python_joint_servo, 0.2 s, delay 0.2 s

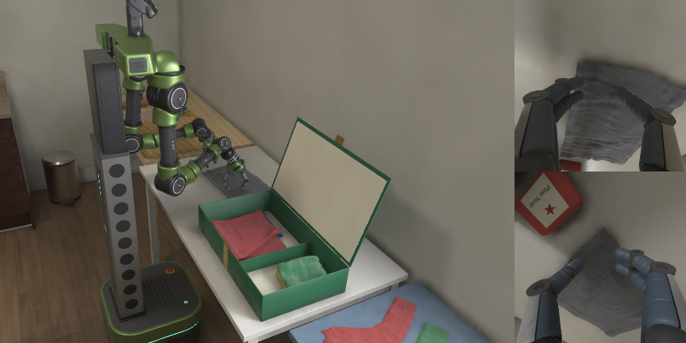R joints -29 -7 111 -34 -81 -124, 438 -97 69, 1 0 -100, -87 49 -1, 43, tips 0 -31 145, 12 29 146, -12 30 146. L joints -9 -15 119 -18 -68 -151, 424 196 68, 0 0 -100, 95 31 0, 46, tips 0 32 145, 12 -31 146, -12 -31 147. Torso joints 678. Base. Camera -389 -1829 1185, 42 77 -47, 89 -46 5
right.servo_j([-0.498, -0.121, 1.945, -0.590, -1.421, -2.162])
right.gripper.move(0.043)
right.move_thumb(0.000, -0.031, 0.145)
right.move_index(0.012, 0.029, 0.146)
right.move_middle(-0.012, 0.030, 0.146)
left.servo_j([-0.164, -0.265, 2.072, -0.322, -1.188, -2.637])
left.gripper.move(0.046)
left.move_thumb(0.000, 0.032, 0.145)
left.move_index(0.012, -0.031, 0.146)
left.move_middle(-0.012, -0.031, 0.147)
torso.move(0.678)
base.move(0.000, 0.000, 0.000)

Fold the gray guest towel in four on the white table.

right.servo_j([-0.471, -0.078, 1.972, -0.491, -1.378, -2.376])
right.gripper.move(0.046)
right.move_thumb(0.000, -0.032, 0.145)
right.move_index(0.012, 0.031, 0.146)
right.move_middle(-0.012, 0.031, 0.146)
left.servo_j([-0.164, -0.205, 2.090, -0.272, -1.236, -2.741])
left.gripper.move(0.047)
left.move_thumb(0.000, 0.033, 0.145)
left.move_index(0.012, -0.032, 0.146)
